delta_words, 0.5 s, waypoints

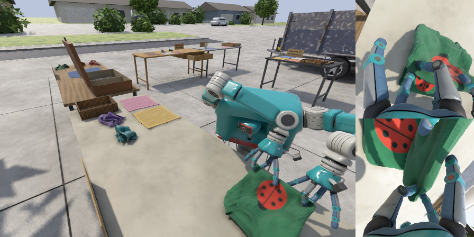R 314 494 477, -37 89 -26, -88 -42 -20, 3, tips 0 2 121, 79 0 121, 0 18 121, -75 0 122. L 411 499 336, -38 89 -26, -88 -43 -21, 3, tips 0 16 122, 75 0 122, 0 -1 124, -83 0 119. Base. Camera 640, 0 49 87, 100 1 0

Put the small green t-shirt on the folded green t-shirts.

R right 34 down 43 away 23 tipaway 5 tipright 7 close 3t500516488i500500500m500477486r500500499 L right 34 down 42 away 24 tipaway 5 tipright 8 close 3t500483490i500500500m500529476r498500499 B500500500
